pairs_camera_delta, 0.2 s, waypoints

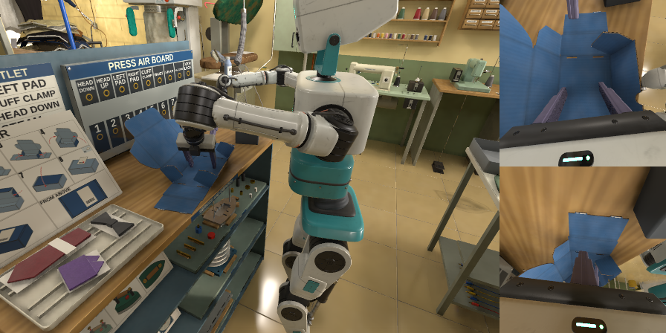R -168 -132 1167, -19 97 -14, 96 16 -22, 0. L -185 -9 1039, 1 53 85, 100 6 -4, 79. Base. Camera 525, 3 -87 -49

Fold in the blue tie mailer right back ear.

R: position x=-50 y=-16 z=+25 rotation rx=+0.2 ry=-2.8 rz=-1.8 grip=+1 | L: position x=+0 y=+7 z=+4 rotation rx=-0.4 ry=+0.2 rz=+0.0 grip=+1 | base forward=+0 left=+0 turn_left=+0.0
